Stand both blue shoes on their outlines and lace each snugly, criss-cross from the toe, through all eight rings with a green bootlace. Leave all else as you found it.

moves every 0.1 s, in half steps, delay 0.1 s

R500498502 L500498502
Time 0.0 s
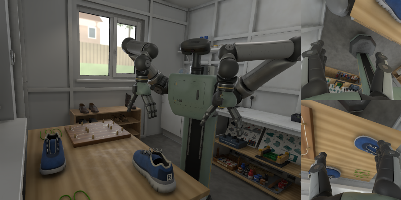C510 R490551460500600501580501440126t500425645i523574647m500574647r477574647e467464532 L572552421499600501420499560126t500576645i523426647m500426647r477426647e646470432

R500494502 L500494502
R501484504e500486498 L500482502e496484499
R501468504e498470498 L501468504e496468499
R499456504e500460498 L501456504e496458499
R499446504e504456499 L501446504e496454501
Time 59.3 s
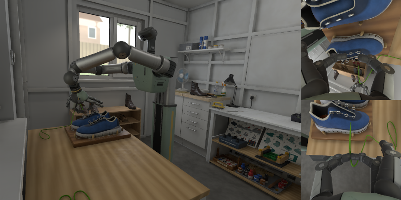C510 R373568572535580452422497437000t500491630i523577645m500505632r477577645e380506674 L401568525524589538408533480023t500525629i523398629m500484631r477398629e459473510

Lt500495500
R504500497 L506500499t500495499
R503498495 Lt500500499m500501499
R504498497 L506500497t500498498i500500501m500504498r500500501
Lt500498500m500499500
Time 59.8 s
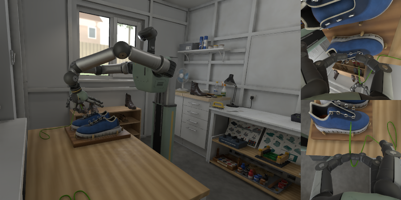C510 R373568572536580452422497437000t500491630i523577645m500505632r477577645e380506674 L402568524524589538408533480018t500520629i523397629m500485630r477397629e459473510

Lt500498500m500502500
R502498500498500500500 Lt500496499i500504503m500504498r500504504
Lt500498500i500501500m500499500r500500499
Li500499499m500498501r500499499
R504498499 Lr500498498
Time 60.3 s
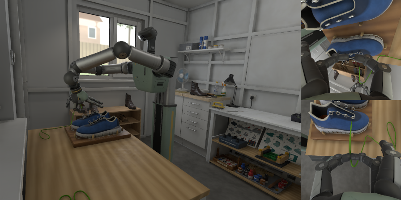C510 R372568572536580451422496437000t500491630i523577645m500505632r477577645e380506674 L402569524524589538408533480013t500517628i523399630m500487630r477399630e459473509

hold
hold
hold
R504504499498500498500 L503510504
R504512497493500495500 L503524504
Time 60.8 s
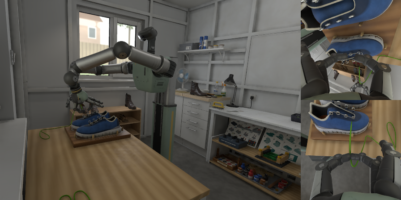C510 R373568572536579450422496437000t500491630i523577645m500505632r477577645e380506674 L402569524524589538408533480015t500517629i523397629m500485631r477397629e459474510

R503526493486502490500 L501536506500498500500
R502534489479502485500 L499542506
R504538487475502484500 L501540506
R502536487475502486500 L503530504
R505528493482500489500 L504516501
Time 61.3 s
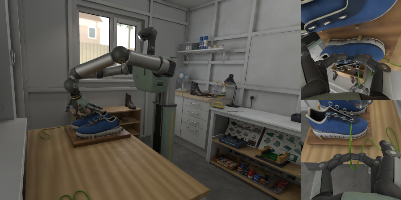C510 R373577569544564437421495439000t500491630i523577645m500505632r477577645e383515677 L401580526524589539408533479015t500517629i523397629m500485631r477398629e457481510

R505516495489500494500
R504506497
hold
R502498500
L502498500
hold
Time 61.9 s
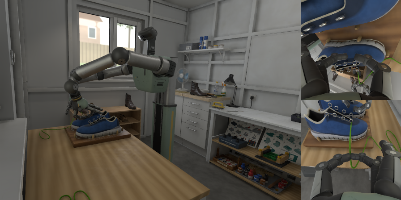C510 R373579568546559434421494439000t500491630i523577645m500505632r477577645e384518677 L401580526523589539408533479015t500517629i523397629m500485631r477398629e457481510

hold
R506498497
R509498496
R511500494
R509500496
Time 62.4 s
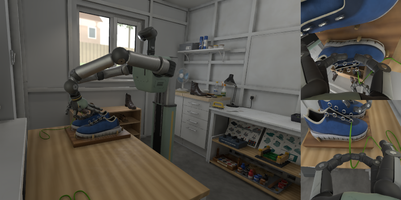C510 R374580567546559434421494439000t500491630i523577645m500505632r477577645e384518677 L401580526523589539408533479015t500517629i523397629m500485631r477398629e457481510

R508500497
hold
hold
hold
R506500497
R509502492
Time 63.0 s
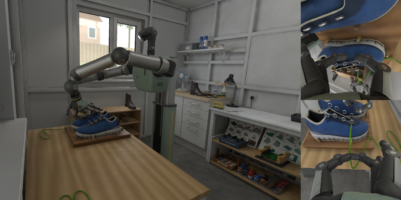C510 R375580567546559434421494439000t500491630i523577645m500505632r477577645e384519677 L401580526523589539408533479015t500517629i523397629m500485631r477398629e457481510

R510502488
R510502486498500498500
R509508484493498495500
R509514484488496492500
R509516482486496490500
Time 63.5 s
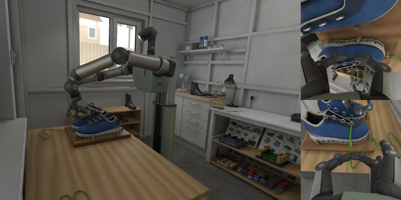C510 R377582563548556432421494439000t500491630i523577645m500505632r477577645e384522674 L401580526523589539408533479015t500517629i523397629m500485631r477398629e457481510

R509518482484498491500
R508514486486498492500
R506510491489498496500
R505504493
hold
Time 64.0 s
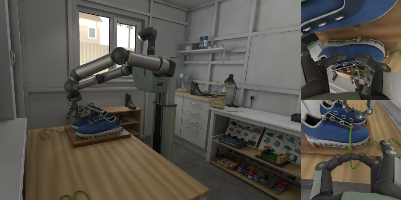C510 R378586560554544428422492437000t500491630i523577645m500505632r477577645e385526670 L401580526523589539408533479015t500517629i523397629m500485631r477398629e457481510

R504498499500500500500
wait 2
R502498500
hold
R505498493500496500500
R506500487500494498500
R507500482500494498500
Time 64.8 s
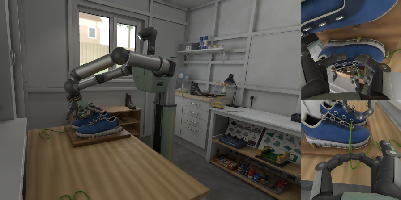C510 R378586558555543429424492436000t500491630i523577645m500505632r477577645e384526668 L401580526523589539408533479015t500517629i523397629m500485631r477398629e457481510

R511500482
R513498483
R515496483e500496490
R519496480500502502500
R520496478503502504500
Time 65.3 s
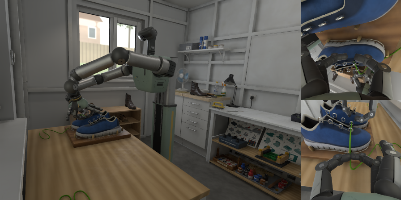C510 R381586554557543430425493435000t500491630i523577645m500505632r477577645e384526665 L401580526523589539408533479015t500517629i523397629m500485631r477398629e457481510

R521496480
R515496483502502502500
R509498492
R506496497
hold
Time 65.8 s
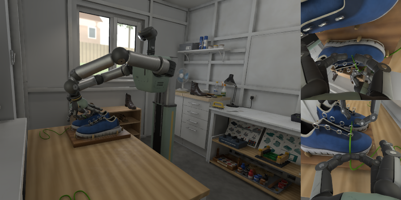C510 R384586550555545430424493436000t500491630i523577645m500505632r477577645e384527664 L401580526523589539408533479015t500517629i523397629m500485631r477398629e457481510

hold
hold
L502498502500494502500
L501498504499490504500
L499500506499486506500
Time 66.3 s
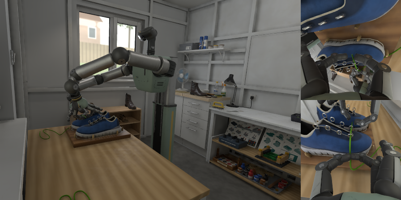C510 R384586550555545430424493436000t500491630i523577645m500505632r477577645e384527664 L400580527520590539409531474015t500517629i523397629m500485631r477398629e458481508

L498500511499484508500
L498504511499486506500t500499500m500501500
L501506506
L503504504
hold
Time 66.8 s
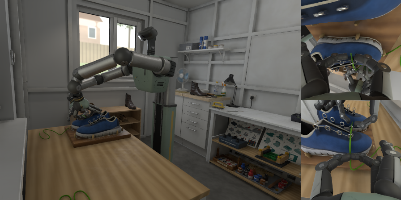C510 R384586550555545430424493436000t500491630i523577645m500505632r477577645e384527664 L399582528514591540410528467013t500516629i523397629m500486631r477398629e462483503

Lt500499500m500502500
Lt500495500m500505500
hold
Lm500505500
Lt500496500m500505500
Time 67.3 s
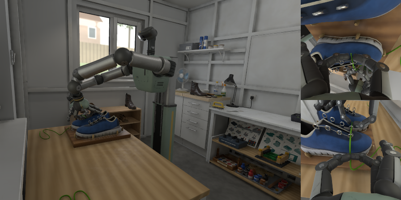C510 R384585550555545430424493436000t500491630i523577645m500505632r477577645e384527664 L399582528514591540410528467005t500512629i523397629m500490631r477398629e462483503

Lt500497500m500505500
Lt500496500m500505500
Lt500496500m500505500
Lt500495499m500506499
Lt500495499m500506499
Lt500497497i500501501m500506496r500501501
Lt500493495i500504504m500511492r500505504
Lt500490493i500506505m500516489r500506505
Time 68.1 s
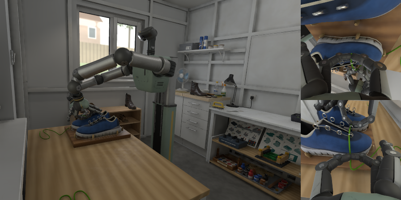C510 R384586550555545430424493436000t500491630i523577645m500505632r477577645e384527664 L399582528514591540410528467000t500509630i523398630m500495632r477398630e462483503

Li500506505m500516489r500506505
Li500506505r500506505
Li500506505r500506505
Li500506505r500507505
Li500506504r500507504
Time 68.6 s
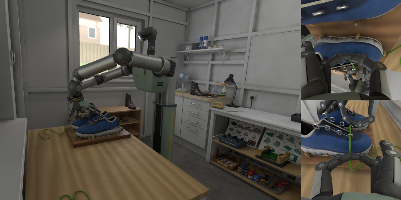C510 R384586550555545430424493436000t500491630i523577645m500505632r477577645e384527664 L399582528514591540410528467000t500508629i523408638m500496631r477409638e462483503

Li500504503r500506504
Rm500484489 Li500503502r500506504
Rt500506495i500507497m500490492r500507497 Li500504502r500507504
R504496499t500498498i500517491m500502497r500514492 L504496497500498502500i500501501r500504502
R506490499507500505500t500492499i500516491m500510498r500521487 L506488489498496502500i500502501
